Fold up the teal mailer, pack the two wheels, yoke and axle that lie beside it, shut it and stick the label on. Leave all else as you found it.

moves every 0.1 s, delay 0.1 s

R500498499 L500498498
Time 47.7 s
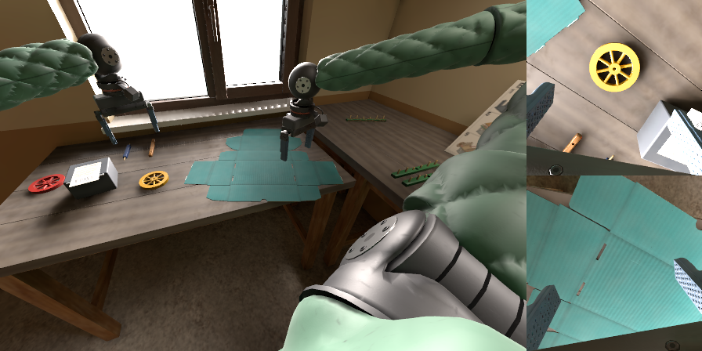C539 R528587388500600500426500433110e641498342 L402572388500600500426500433110e349531273 E458538

E509501
E532502
L500499499 E565504
E598506
R500499498 E625508
E641509
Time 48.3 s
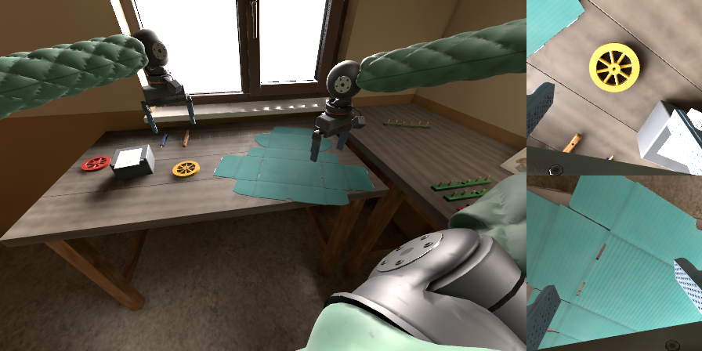C540 R570586375500600500410500456110e667497300 L448572409500600500410500456110e367531312 E474539

E643509
E631509
E606507
E570505
hold
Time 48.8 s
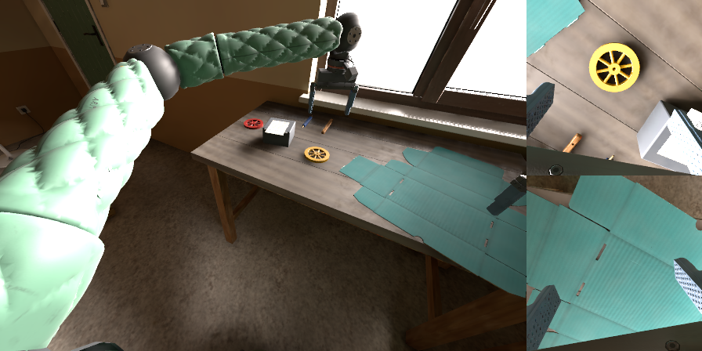C542 R646586299500600500402500521110e675496181 L573571402500600500402500521110e449530378 E512542

hold
R499498499
hold
hold
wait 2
R499496499 L499496499
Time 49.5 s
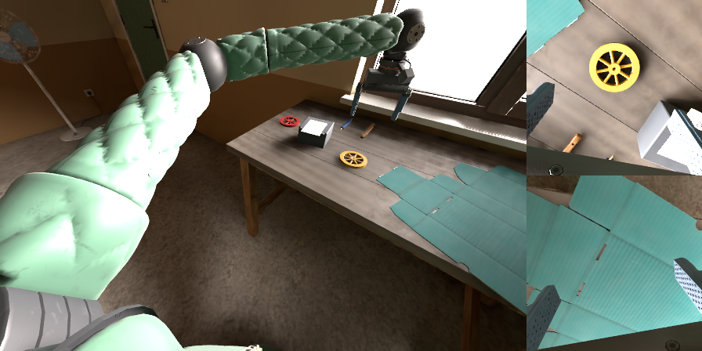C543 R652585287500600500404500529110e671496166 L587571396500600500404500529110e462530381 E517542

R499490499e504497505 L499490499e506495500
R499483499e505489506 L499483499e506487500
R499477499e505482506 L498476499e505481500
R498472499e504481505 L498472499e506479500
R499471499e504482505 L498471499e507479499
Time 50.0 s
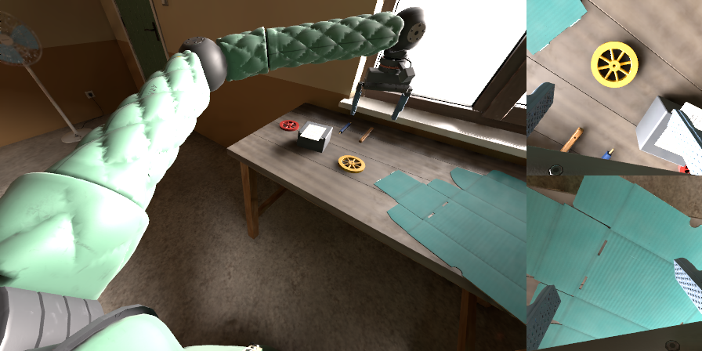C543 R651585287500600500404500529110e670496166 L587570395500600500404500529110e462530381 E517542

R499473500e504482505 L499474499e507480499
R499476500e504483506 L499477500e506482500
R499479499e505485506 L499480500e506484500
R499479499e505484506 L499479499e506483500
R499477499e505483506 L499477499e506481500
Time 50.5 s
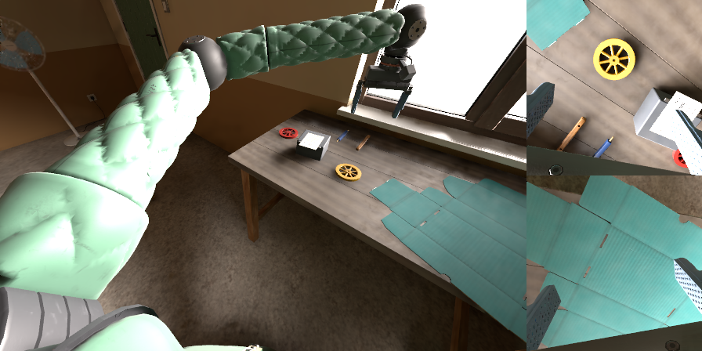C543 R652584287500600500404500529110e670496166 L587569395500600500404500529110e462529381 E517542

R498476499e505483506 L499476499e506481500
R498476499e505482506 L498476499e506481500
R499477499e505482506 L498476499e506481500
R499479499e505483507 L498479499e506482500
R499482499e506485507 L499483499e506484500
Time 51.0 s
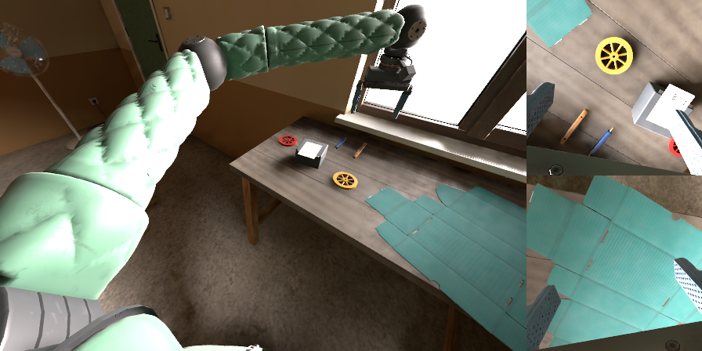C543 R652584287500600500404500529110e670496166 L587569395500600500404500529110e461529381 E517542

R499489499e506492507 L499490499e507491500
R499496499
hold
hold
hold
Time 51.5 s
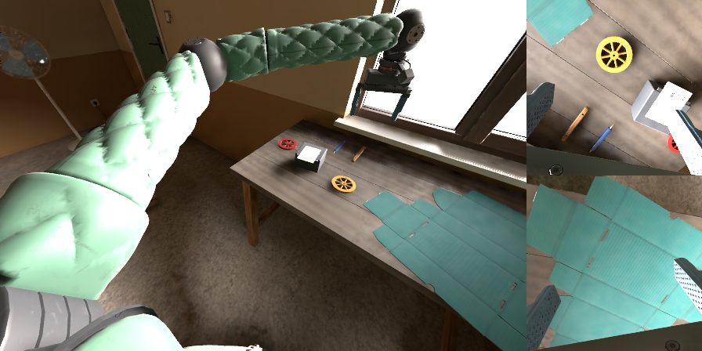C543 R651586287500600500404500529110e670496166 L587571395500600500404500529110e461530381 E517542

hold
B500501497
B501504490
B503508480
B504513469
B505517459
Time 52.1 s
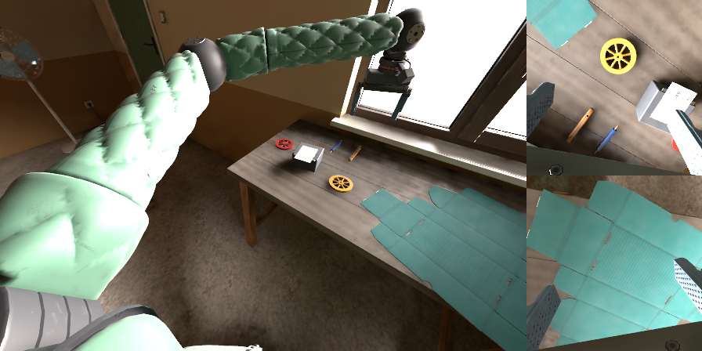C543 R651585287500600500404500529110e669496164 L587571395500600500404500529110e462530382 E517542

B506520449
B508523441
B509526433
B510529426
B510531423
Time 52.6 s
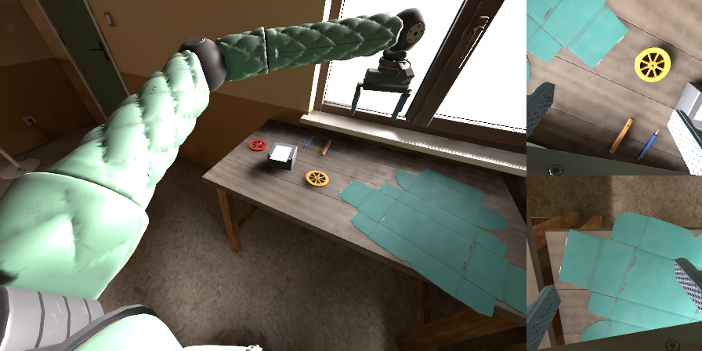C543 R651585287500600500404500529110e667496162 L587571395500600500404500529110e464530383 E517542

B511532420
B511533417
B511533416
B511532417
B512532417
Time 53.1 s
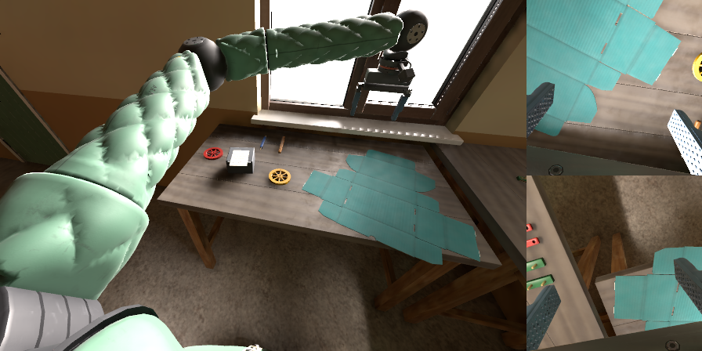C543 R652585287500600500404500529110e667496161 L587571396500600500404500529110e465530383 E517542

B511530423
B510530425
B509527432
B508524439
B506521447
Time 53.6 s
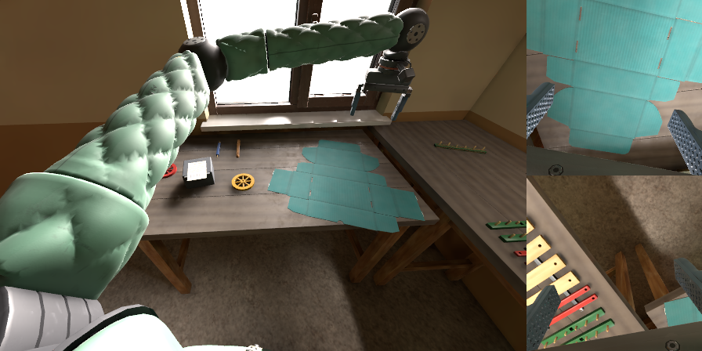C543 R652585287500600500404500529110e669496163 L587571395500600500404500529110e464530382 E517542

B505518456
B504513467
B503509477
B501505487
hold
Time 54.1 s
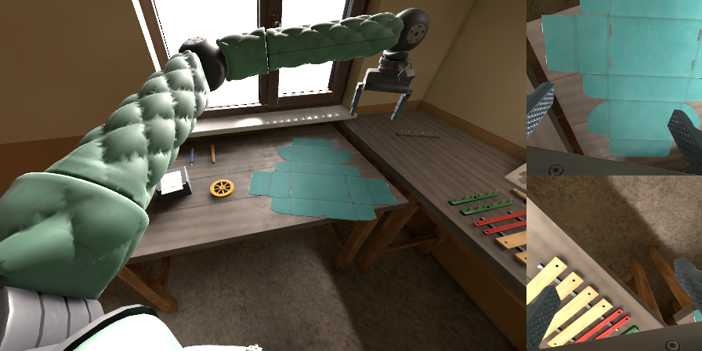C543 R652585287500600500404500529110e670496165 L587571395500600500404500529110e462530381 E517542

hold
hold
hold
hold
Re509514503
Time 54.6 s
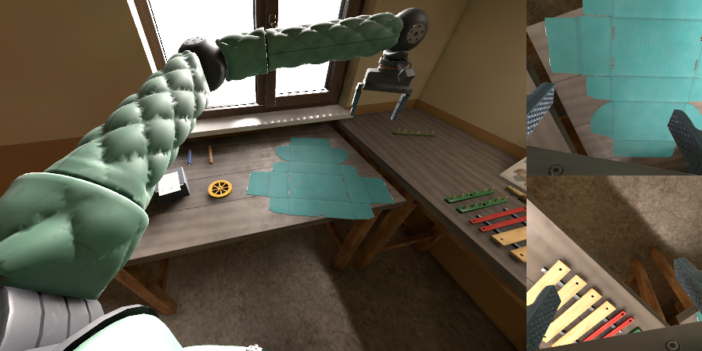C543 R651585287500600500404500529110e670496166 L587571395500600500404500529110e461530381 E517542

Re514527502
Re517536501
Re517538502
Re516538503
Re515537504
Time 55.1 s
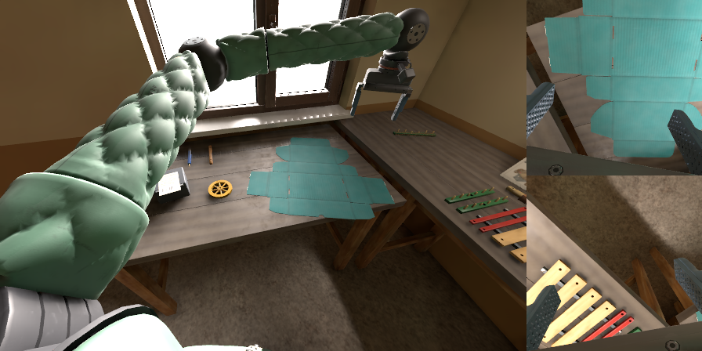C543 R652585287500600500404500529110e675510164 L587571395500600500404500529110e461530381 E517542

Re514536504
Re513535505
Re512534505
Re511532506
Re510530506
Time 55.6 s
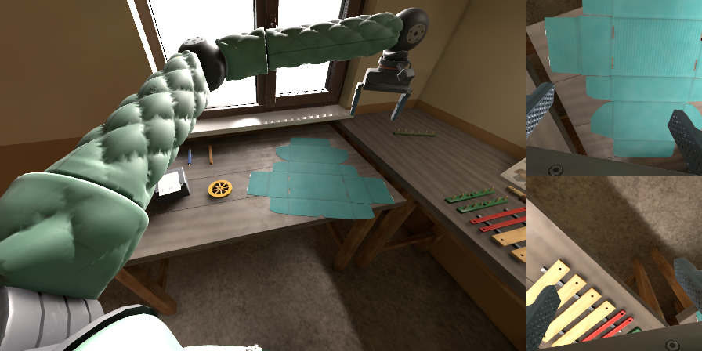C543 R651585287500600500404500529110e680524163 L587571395500600500404500529110e461530381 E517542

Re509527507
Re508525507
Re507523508
Re506521508
Re506520507
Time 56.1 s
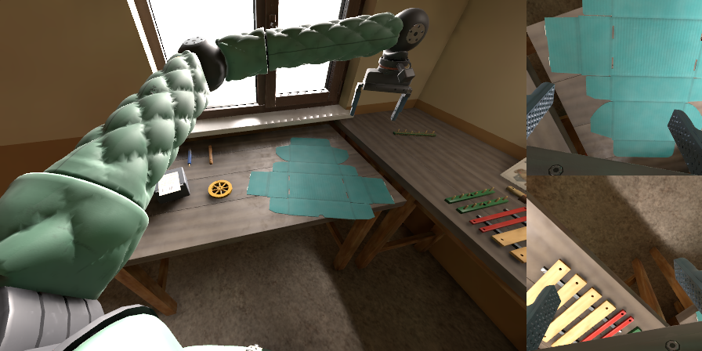C543 R651585287500600500404500530110e682533164 L587571395500600500404500529110e461530381 E517542

Re506520507
Re505517508
Re505516507
Re505517507
hold
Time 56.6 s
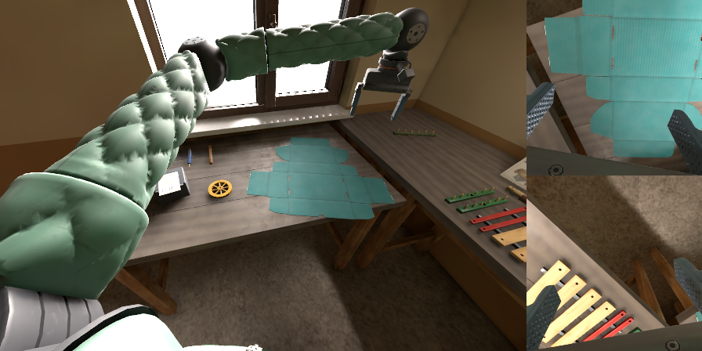C543 R651586287500600500404500529110e683541165 L587571395500600500404500529110e461530381 E517542

Re504513507
hold
Re503511508
Re503510507
hold
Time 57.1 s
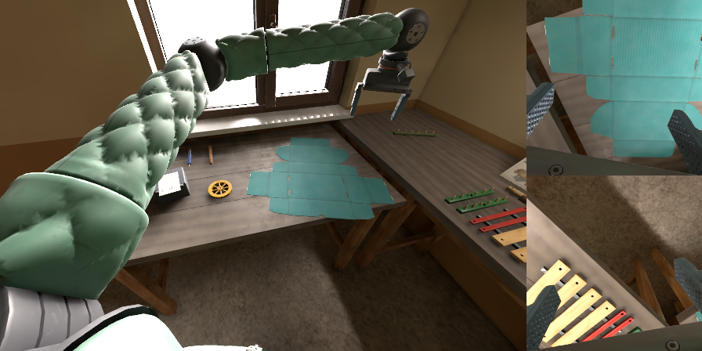C543 R651585287500600500404500530110e684544166 L587570395500600500404500529110e461530381 E517542

Re503508507
Re503509507
Re504512506
hold
hold
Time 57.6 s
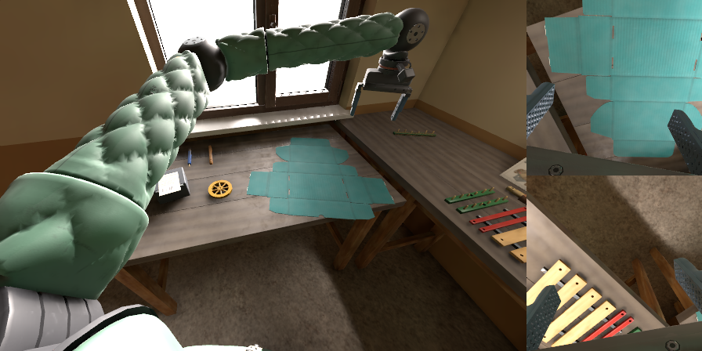C543 R651586287500600500404500530110e684549166 L587571395500600500404500529110e461530381 E517542

Re503506506
hold
Re503508507
hold
hold
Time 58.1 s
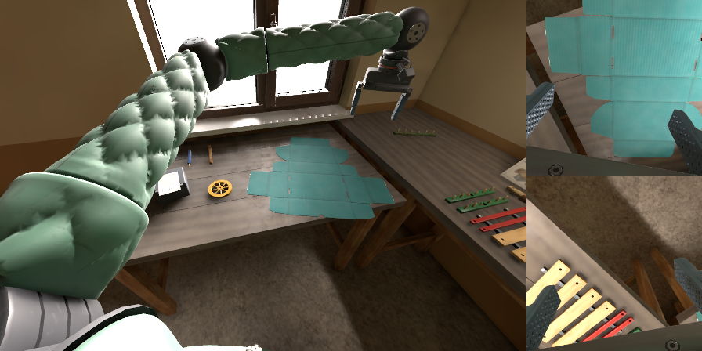C543 R651585287500600500404500530110e685551167 L587570395500600500404500529110e461530381 E517542

hold
hold
R489504513500499500500 L489513493500508500500
R478511528 L480527487501516500493
R469516540500498500500 L473539484501521501500e479522506
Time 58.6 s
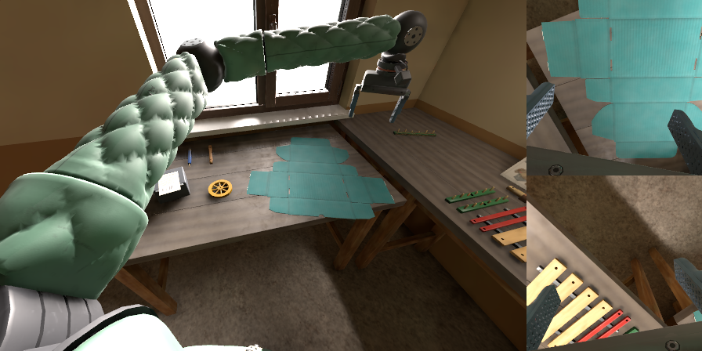C543 R647587293500600500404500529110e687551175 L583576393500600501408499540110e457533383 E517542

R467517543500498500500 L471542483501523501488e478521505
R466518544500497500500e512503564 L469544479501525501500e489513503
R465519544e509504567 L469546478501525501496e476528504
R464518546501497499500 L469543478502525500500e475531503
R464520546e503508569 L469544480501525500496
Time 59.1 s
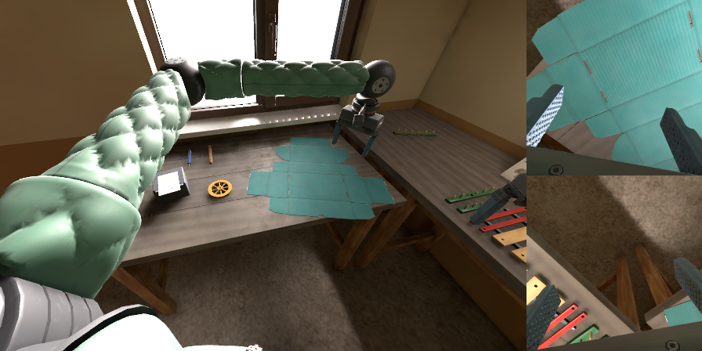C543 R631597315500600499403500525110e693554207 L568599383499600504434497575094e442544384 E517542

R466518545501498500500e499506566 L469544480501525501500
R466517544501497500495 L470542480501525501496
R466519543500497500500 L469546479501524501500
R466517545500498500500 L471542480501524501494
R466518544501498500500 L473539482501522501500
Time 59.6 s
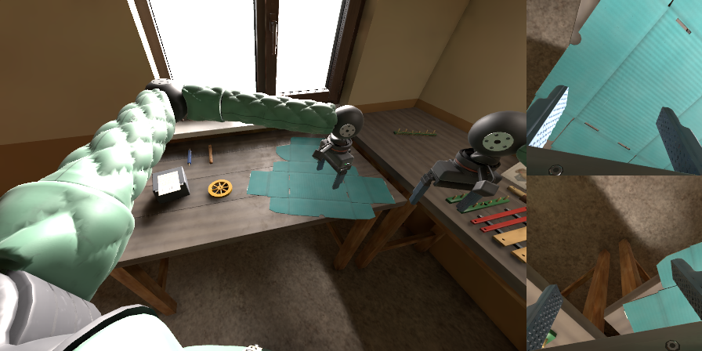C543 R614608338500600499402500521105e691558239 L553623372499600506473494596080e429555383 E517542

R466518544501497500495 L475536484501520501500
R467518544e481510559 L479530486501517501500
R466518544501498500503 L483524488501514501500
R466518545501498500500 L489513492500508500500
R466519545501497500500 L495505497500503500500
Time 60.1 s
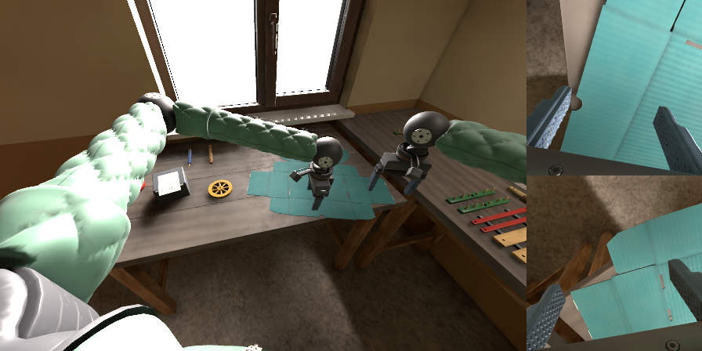C543 R597618361500600500401500516103e682563268 L544638366500600508500492600080e421563382 E517542

R466518545501497500497
R467518544e469511551
R466518544500498500500
R466517544501497500500
R469516540
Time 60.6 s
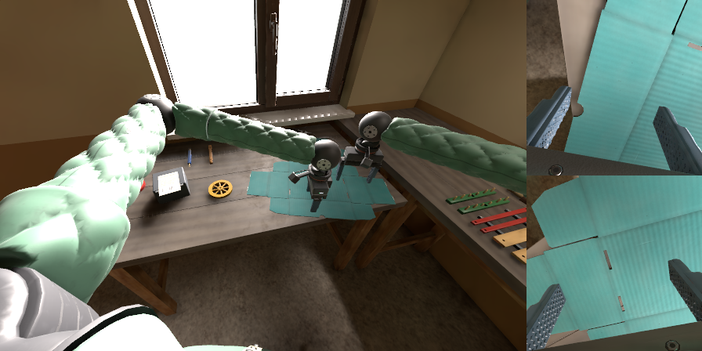C543 R580629385500600499401500512100e666569293 L544638366500600508501492600080e421563382 E517542

R473514536501498500500
R476512531
R481510525
R489504514501499500500
R496500505
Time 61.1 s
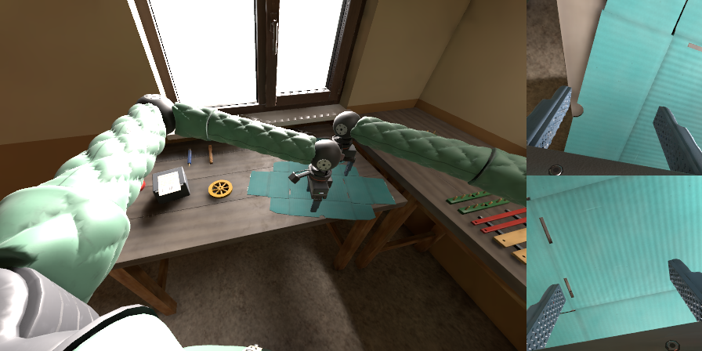C543 R570636399500600500400500510100e655573306 L544638365500600508501492600080e422563381 E517542

L500498498
hold
hold
hold
R499498499
R499497498e496500504 L499498499
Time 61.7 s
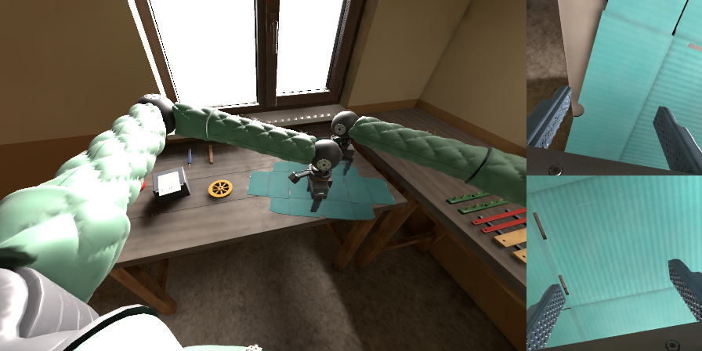C543 R569635399500600500400500509100e655573306 L544638365500600508501492600080e422563381 E517542

Re496500504
hold
hold
hold
R505513497 L503508498
R509528495 L507517497
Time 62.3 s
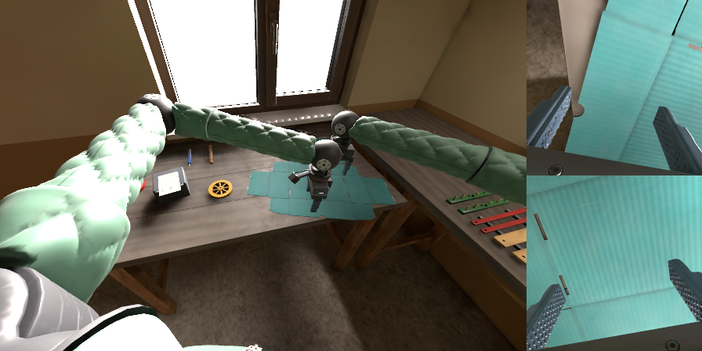C543 R569635399500600500400500509100e655574305 L544638365500600508501492600080e422563382 E517542

R509534495499501500500 L508521497
R505530497e496515501 L507517498e510511500
R502525498 L504510498
R500517499 L501502499
R499508499
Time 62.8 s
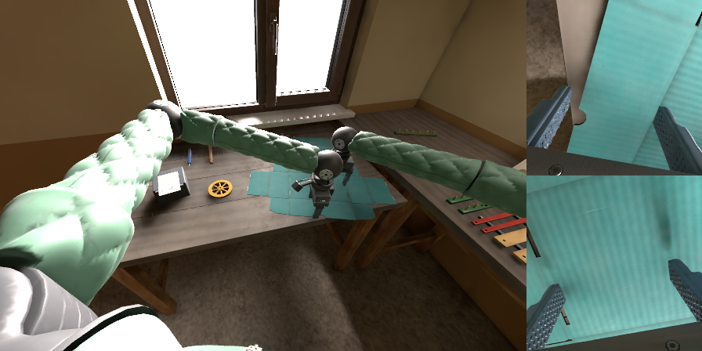C543 R573651398500600499400500510100e655580303 L547647364500600508501492600080e426567382 E517542

hold
hold
hold
R499508499 L499505501
R499511499 L499510503
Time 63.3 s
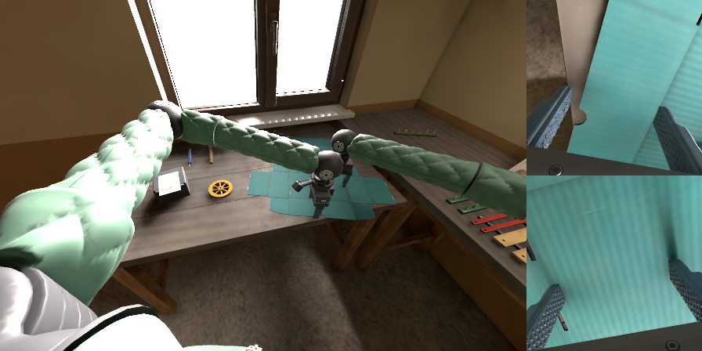C543 R573652398500600500400500510100e655580304 L547648365500600508501492600080e426568382 E517542

L499512503
L500509503
L500505503
L500503504
L500503507
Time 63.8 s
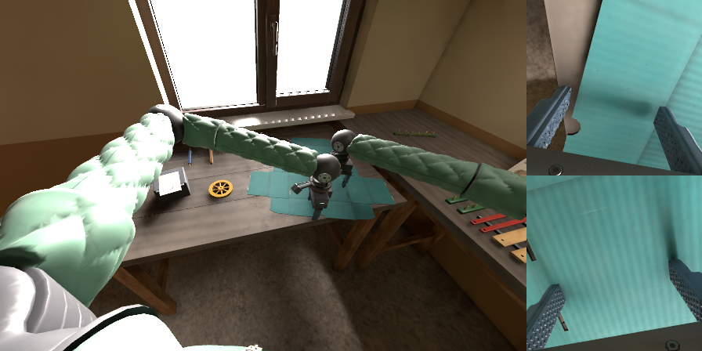C543 R573652399500600500400500510100e655581305 L548651367500600507501493600082e426570383 E517542

L501502509501500499500
L500502508502500497500
R499512499 L500501505503500494500
L500500504503499491500
L500500504503500489500
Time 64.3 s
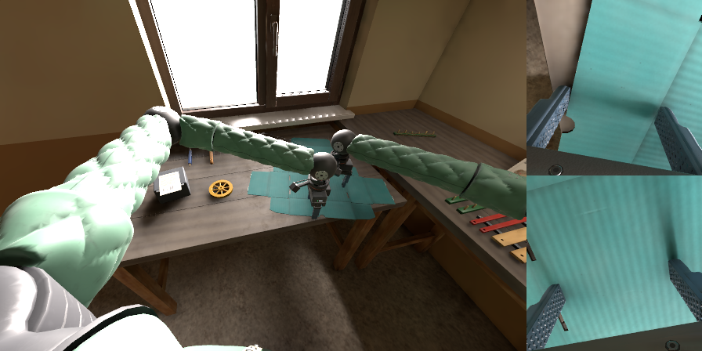C543 R573652400500600500401500510100e655581305 L548651369507600505501495600082e422572382 E517542

L500500504503500488500
L500500504503500489500e480507495
L500500504502501489500
L501500504503503490500
L502499504503505492500
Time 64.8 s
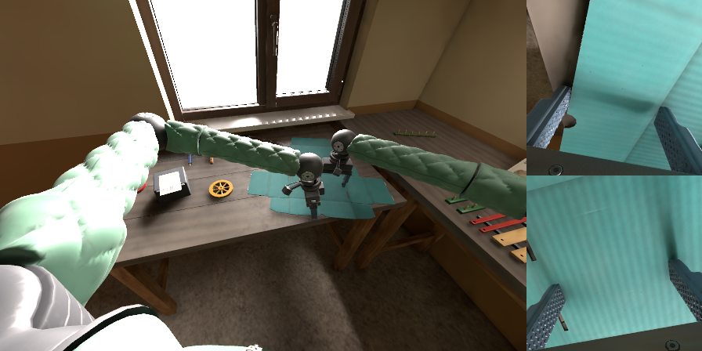C543 R573652400500600500401500510100e655581305 L548651369526596505503494600082e411576379 E517542

L503499503504506494500
L503498502505507496500
L502497502507506498500
L500493503510503499500
L499488503512500499500
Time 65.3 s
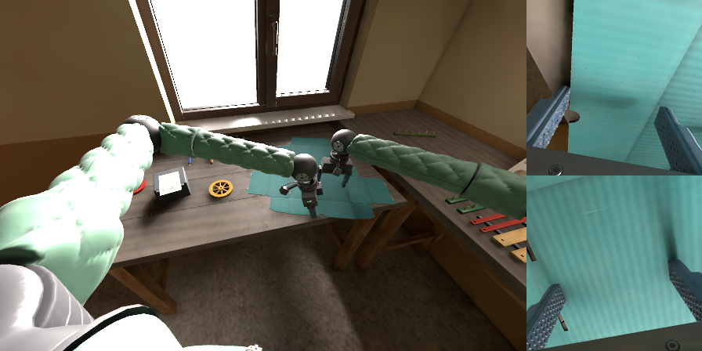C543 R573652400500600500401500511099e655581305 L549650369533594509512487598082e408576378 E517542

R500512497 L499483504513499499500
L500481504511499500500
L500480506509500500500e503486503
L499479508508500500500e502487502
L497479513e497486501
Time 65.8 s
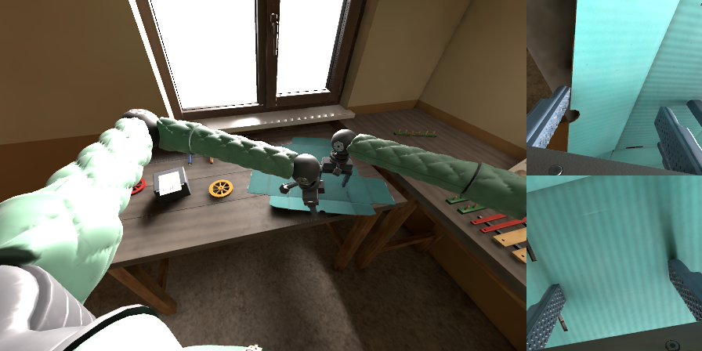C543 R573652399500600500401500511099e655581305 L549641370533591524511471595082e409571379 E517542

L494480518502499501500e495487500
L490482523500499502500
L487484526498499502500
L485487528496499502500
L485490531494500502500
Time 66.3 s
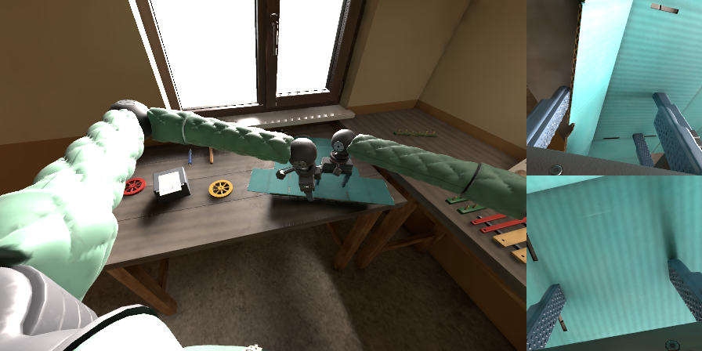C543 R573652399500600500401500511099e655581305 L544634381530593521511475596081e403564378 E517542

L487495532494500502500
L489498533495499502500
L493502532497499501500
L496506530499500501500e503502501
L498510526
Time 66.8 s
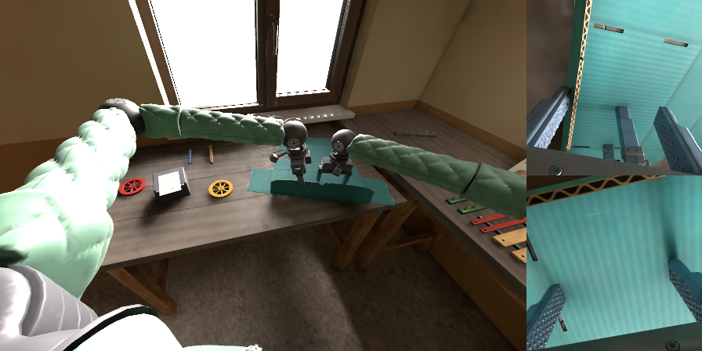C543 R573652399500600500401500511099e656581305 L539634397528595513511483598081e400564377 E517542

L500511520
L501510514
L501509510
L500505505
hold
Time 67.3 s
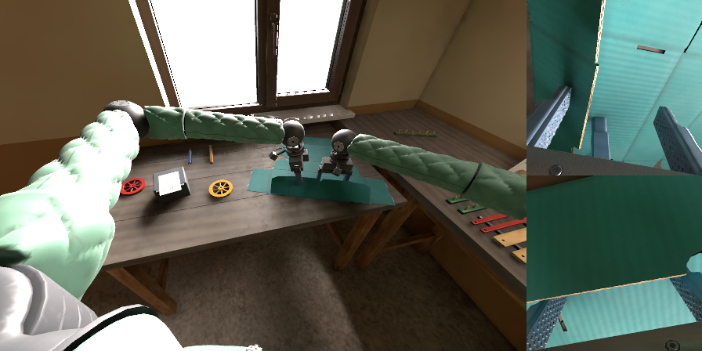C543 R573652399500600500401500511099e656581305 L540639403528595513511484598081e401566377 E517542

hold
L494489493502511502500
L487477485503522504500
L482469486504528505500e488481497
L480470494504530505494e490481497
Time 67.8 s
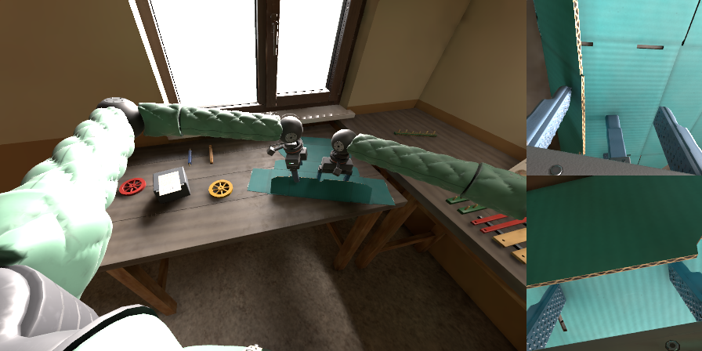C543 R573651399500600500401500511099e656580304 L535632399526596509535482592080e397561376 E517542

L478479511504532506500e490486497
L476492526503532506500e494493498
L477502535503531506500
L477505539503531506494
L481510537504530506500
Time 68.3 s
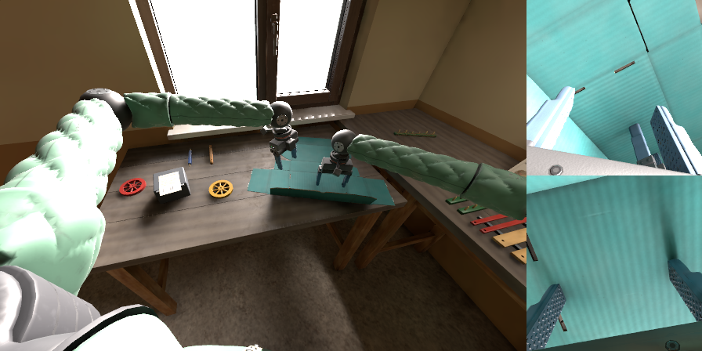C543 R573652399500600500401500511099e656581304 L524629412520598501580483558068e393557374 E517542

L484515536504531506500
L490522533504530506500e519507507
L494526530503529506500
L498524525503525505500
L498520520503520504500
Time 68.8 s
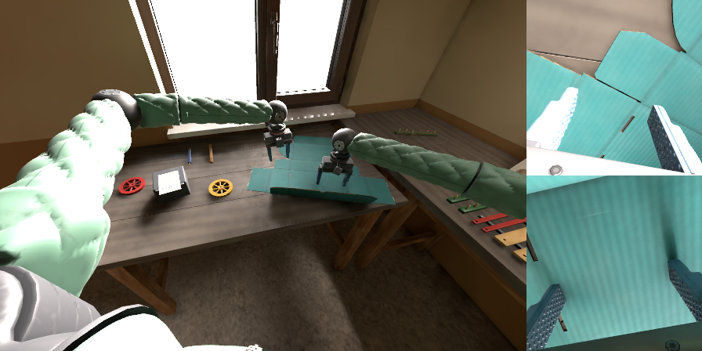C543 R573650399500600500401500511099e656580304 L518639429510600499599490510068e400559377 E517542

L499512511502512502500
hold
hold
hold
hold
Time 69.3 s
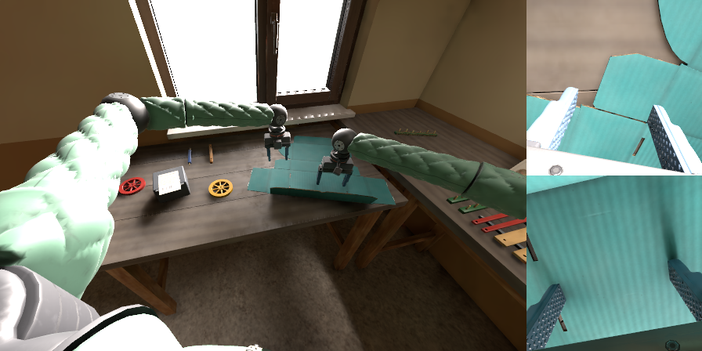C543 R573651399500600500401500511099e656580304 L518642432508600500600492499068e402560377 E517542

hold
L501499499
L502499499
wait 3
L505508505500503500500
L510518511500505500500
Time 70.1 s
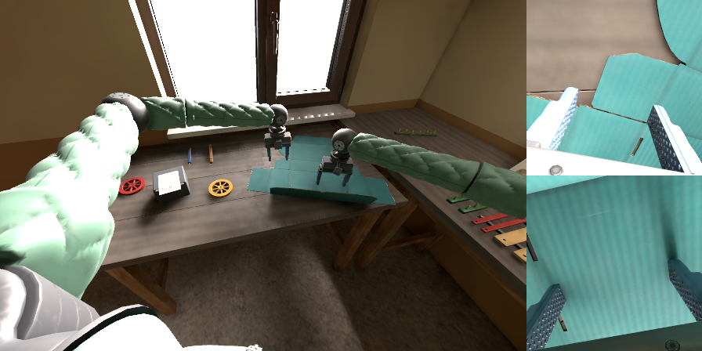C543 R573651399500600500401500511099e656580304 L518642432508600500600492499068e404561378 E517542

L510521509500504501500
L507517504
L505509500
L505503499
L506502498
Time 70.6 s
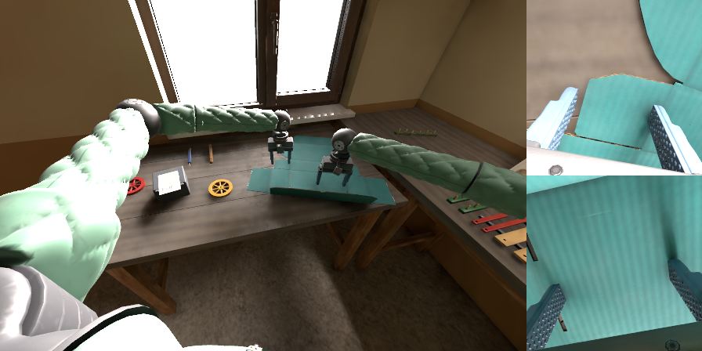C543 R573651399500600500401500511099e656580304 L522650436507600499600493495069e409565379 E517542

L508501498
L506501498497501499500
L504500498494501498500
L504500498492501498500e512508502
L504500498490501499500e516506503
